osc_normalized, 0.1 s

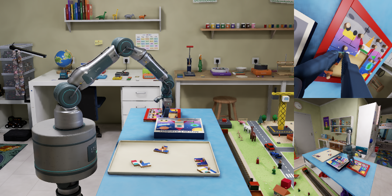R 504 464 837, -11 33 -94, -30 89 34, 15. Base. Camera 754 -1665 1475, -16 96 -24, 99 17 -1

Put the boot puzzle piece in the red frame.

[0.011, -0.028, 0.056, -0.005, 0.004, -0.042, 0.67, 0.000, 0.000, 0.000]
